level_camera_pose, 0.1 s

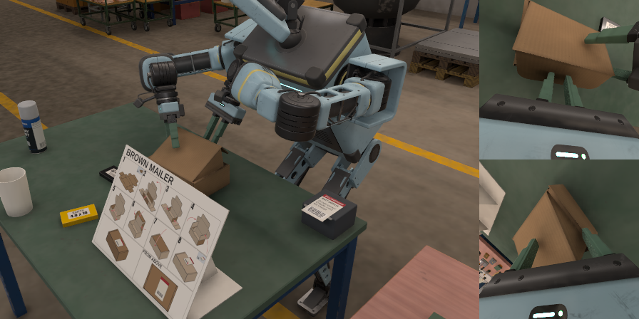R -200 629 1189, 13 91 -38, -28 40 87, 86. L -85 608 1182, -45 87 -22, -71 -20 67, 21. Base. Camera 727, 0 50 87, 100 0 0
R450657547513591462472540587086 L479652546455587478429480567021 B500500500

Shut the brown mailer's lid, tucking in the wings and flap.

R450660547513591461473542587087 L477655543455587478428480567021
